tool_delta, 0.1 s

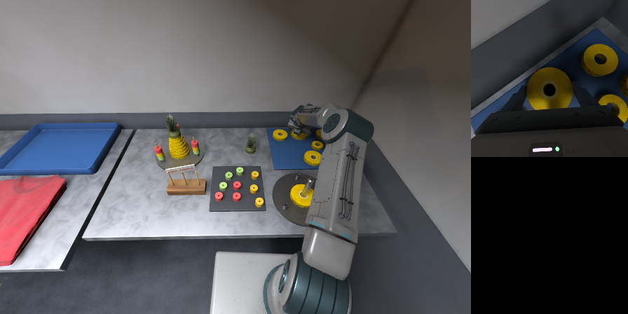R 355 683 796, 30 83 47, 85 -1 -53, 90. Base. Camera 715, 0 75 67, 100 0 0

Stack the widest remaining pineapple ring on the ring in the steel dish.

R503501495500500500494 B500500500
